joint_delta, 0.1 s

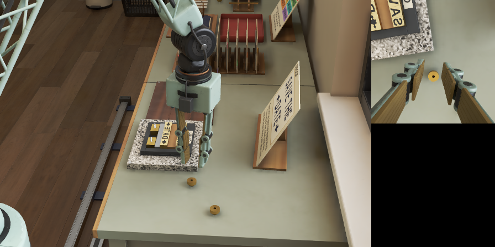R joints 51 28 125 3 27 -40, 410 -460 69, 2 1 -100, -22 -97 -1, 37. Torso joints 54. Base. Camera -830 -664 923, 84 15 -51, 17 -99 -2

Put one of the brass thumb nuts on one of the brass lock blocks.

R499501502475500504500 B500500500
